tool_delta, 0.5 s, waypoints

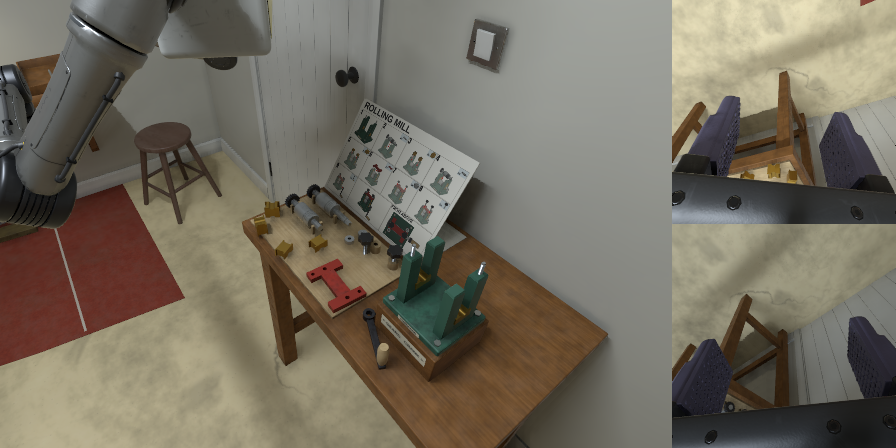R -644 479 1161, 0 100 0, -11 0 99, 94. L -635 491 736, -1 100 0, -7 0 100, 66. Base. Camera 767, 0 67 74, 100 0 0

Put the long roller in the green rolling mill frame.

R500500500 L355526507500499530495 B500500500
